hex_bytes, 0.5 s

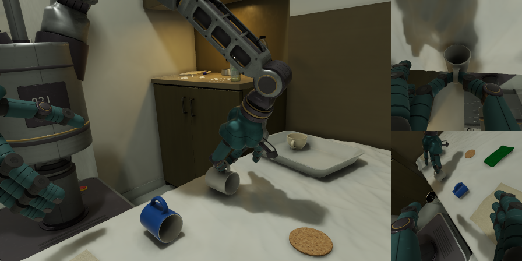R -304 194 531, 66 66 34, 5 41 -91, 202, tips 0 -119 232, 37 116 235, 0 116 235, -37 116 235. L 70 371 826, -33 83 45, -76 5 -65, 0, tips 0 13 231, 37 -134 228, 0 -10 233, -37 -138 226. Camera 952, -2 29 96, 100 7 0

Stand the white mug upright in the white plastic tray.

8008008008008008000008008008008008008008008008008008008007BC7FB791800800800FFA8007DF7F580085A8248008297E6800877834
